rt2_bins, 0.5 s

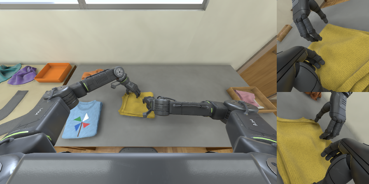R 395 -55 841, 1 1 -100, 93 37 1, 61, tips 12 2 104, 18 75 105, 3 76 105, -10 76 102, -23 78 91. L 496 42 826, 0 0 -100, 37 93 0, 60, tips 13 -3 104, 18 -75 105, 3 -75 105, -11 -76 102, -23 -75 92. Base. Head 0 54. Camera 127 -1 1385, 58 0 -82, 0 -100 0

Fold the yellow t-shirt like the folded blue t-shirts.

0 128 125 102 127 130 117 62 128 128 128 128 128 128 128 128 128 128 128 128 128 128 128 128 128 113 127 128 127 68 128 128 128 128 128 128 128 128 128 128 128 128 128 128 128 128 128 128 128 128
